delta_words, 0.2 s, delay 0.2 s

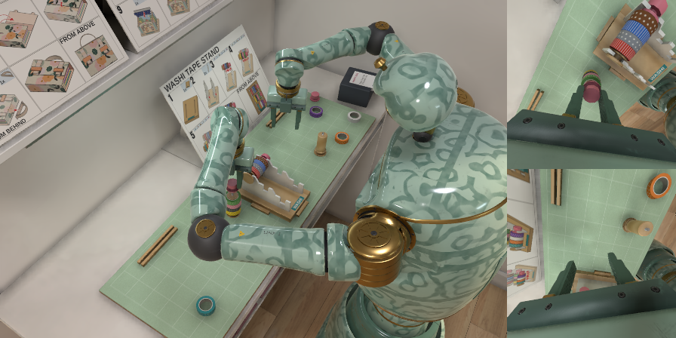R 101 906 1037, 0 100 0, 99 -1 -15, 60. L -52 911 804, 0 100 0, 98 0 -18, 28. Base. Camera 1048, 0 73 68, 100 0 0

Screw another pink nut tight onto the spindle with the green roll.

R right 0 tipaway 0 L left 1 down 17 near 6 tipaway 0 close 28 B500500500
